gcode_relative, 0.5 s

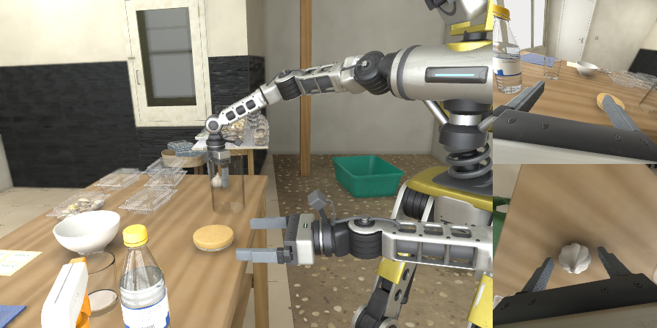R 273 -691 22, 0 0 -100, 0 100 0, 84. L 533 -147 107, 65 -75 -9, -75 -66 0, 110. Camera 879 335 429, -56 -78 -28, -81 59 -4

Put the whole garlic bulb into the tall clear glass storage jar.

T1 G91 G1 X-0.1 Y-0.1 Z-0.5 A0.0 B0.0 C0.0 S50.0
